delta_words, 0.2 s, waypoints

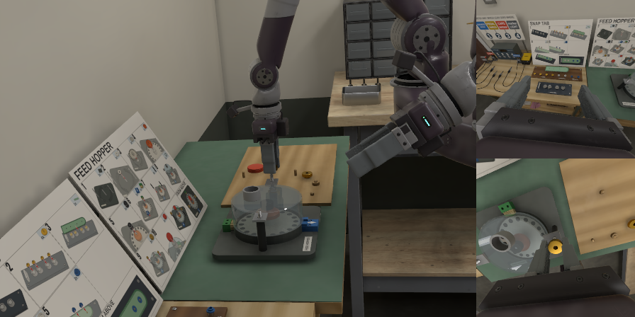R 27 545 1470, 1 100 0, 30 0 96, 27. L 142 340 905, -87 50 -1, 12 23 97, 94. Base. Camera 678, -3 33 94, 100 10 0

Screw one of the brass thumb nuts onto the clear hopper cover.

R left 1 down 8 tipaway 0 close 27 L right 0 tipaway 0 B500500500
